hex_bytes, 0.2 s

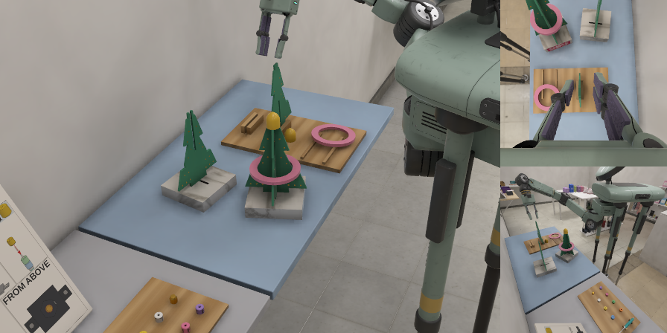R 15 653 1462, -23 89 -40, -87 0 49, 34. Base. Camera 911, -3 57 82, 100 6 0

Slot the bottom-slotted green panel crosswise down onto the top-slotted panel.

5CE7B37CB8027B27CFB77800800800
